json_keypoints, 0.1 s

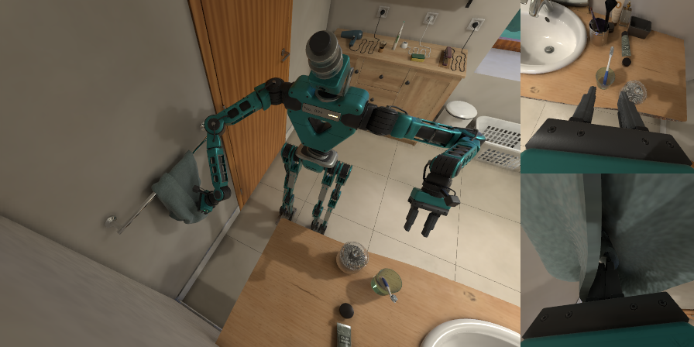R 569 -410 -1, 40 -69 -61, -86 -50 0, 4. L 382 434 275, 65 6 -76, 9 -100 0, 41. Camera 865 175 997, -51 -32 -80, -48 88 -5
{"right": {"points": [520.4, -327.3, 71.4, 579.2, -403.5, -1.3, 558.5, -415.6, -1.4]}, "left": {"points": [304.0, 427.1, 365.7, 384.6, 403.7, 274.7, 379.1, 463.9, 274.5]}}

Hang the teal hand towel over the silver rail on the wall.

{"right": {"points": [521.0, -326.6, 71.1, 592.4, -395.8, -1.3, 545.7, -423.1, -1.2]}, "left": {"points": [303.9, 427.0, 365.5, 384.5, 403.6, 274.5, 379.0, 463.8, 274.2]}}
